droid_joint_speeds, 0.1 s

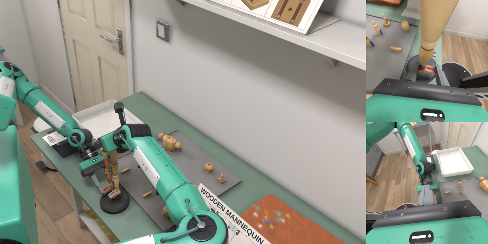R joints 98 11 -90 108 -65 35 -21, 385 230 1081, -27 77 -57, 94 33 0, 0. L joints 69 88 -104 136 -77 21 -49, 371 235 853, 26 -75 -61, -94 -33 0, 42. Torso joints 592. Base. Camera 247 -639 1795, 34 73 -60, 92 -39 5

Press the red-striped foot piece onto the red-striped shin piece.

[0.00, 0.00, 0.00, 0.00, 0.00, 0.00, 0.00, 1.00, 0.02, 0.03, 0.03, 0.03, 0.00, 0.04, 0.04, 0.71, 0.000, 0.000, 0.000, 0.00]
